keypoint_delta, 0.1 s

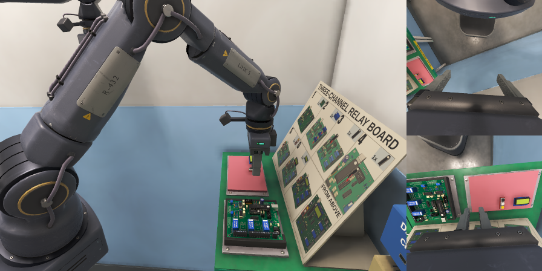R 131 379 571, -1 100 0, 10 0 99, 21. L -289 141 707, 0 100 0, -85 0 52, 110. Base. Camera 460, -2 43 90, 100 4 0

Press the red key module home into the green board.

R509502550500501500500500500 L500500500500500500500500500 B500500500
